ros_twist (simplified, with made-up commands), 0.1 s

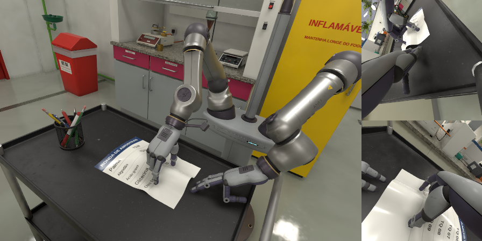R 645 -102 865, 1 1 -100, 100 -3 1, 54, tips 17 -6 137, 26 93 138, 5 36 99, -11 31 88. L 597 121 839, 22 11 -97, -35 94 3, 34, tips 61 -114 82, 34 -160 104, 5 -170 110, -10 -25 88. Camera 1031 157 1340, -75 -42 -51, -54 83 11

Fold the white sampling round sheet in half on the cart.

right_twist: {linear: {x: 0.000, y: 0.000, z: 0.000}, angular: {x: 0.00, y: 0.00, z: 0.00}}
right_gripper: {position: 0.052}
right_thumb: {thumb_x: 0.000, thumb_y: 0.000, thumb_z: 0.000}
right_index: {index_x: 0.000, index_y: 0.000, index_z: 0.000}
right_middle: {middle_x: 0.000, middle_y: 0.000, middle_z: 0.000}
right_ring: {ring_x: 0.000, ring_y: 0.000, ring_z: 0.000}
left_twist: {linear: {x: -0.005, y: -0.002, z: 0.000}, angular: {x: 0.00, y: 0.00, z: 0.00}}
left_gripper: {position: 0.034}
left_thumb: {thumb_x: 0.000, thumb_y: 0.000, thumb_z: 0.000}
left_index: {index_x: 0.000, index_y: 0.000, index_z: 0.000}
left_middle: {middle_x: 0.000, middle_y: 0.000, middle_z: 0.000}
left_ring: {ring_x: 0.000, ring_y: 0.000, ring_z: 0.000}
